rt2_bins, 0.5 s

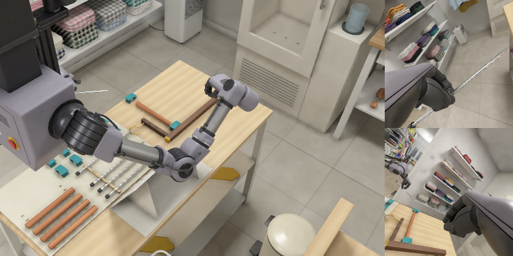R 600 -252 1142, 17 47 -87, 29 82 50, 0, tips 13 42 124, 21 52 125, 5 51 125, -12 41 60, -27 38 55. L 421 391 879, 0 0 -100, -74 -67 0, 2, tips 15 -39 124, 21 -56 125, 5 -55 125, -12 -43 56, -28 -40 51. Base. Camera -431 -907 2231, 56 39 -73, 62 -78 5

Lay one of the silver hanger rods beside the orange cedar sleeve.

0 128 128 128 128 128 128 255 128 128 128 128 128 128 128 128 128 128 128 128 128 128 128 198 135 128 130 130 59 255 128 128 128 128 128 128 128 128 128 128 128 128 128 128 128 128 128 128
